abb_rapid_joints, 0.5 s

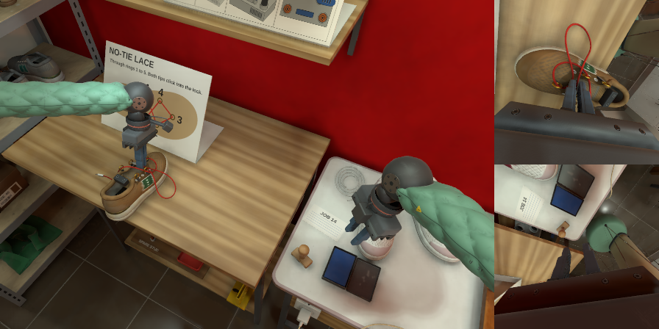R joints 107 81 -114 122 -77 78 102, 570 -431 195, -11 24 -96, -90 -44 0, 24. L joints 87 42 -102 99 103 -89 -38, 713 193 98, -37 2 -93, -93 5 37, 6. Torso joints 664. Base. Camera 151 -287 928, 60 16 -79, 24 -97 -1
T_ROB_R: MoveAbsJ [106.6,81.3,-114.2,122.3,-77.4,78.2,101.7], vmax, fine, tool0;
T_ROB_R: g_MoveTo 23.7;
T_ROB_L: MoveAbsJ [86.6,42.4,-102.3,99.2,102.5,-88.8,-37.5], vmax, fine, tool0;
T_ROB_L: g_MoveTo 5.7;
Set_torso [664.5];
Set_base [0.0,0.0,0.0];

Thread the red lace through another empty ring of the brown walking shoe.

T_ROB_L: MoveAbsJ [86.6,42.6,-102.3,99.1,102.5,-88.9,-37.8], vmax, fine, tool0;
T_ROB_L: g_MoveTo 6.1;
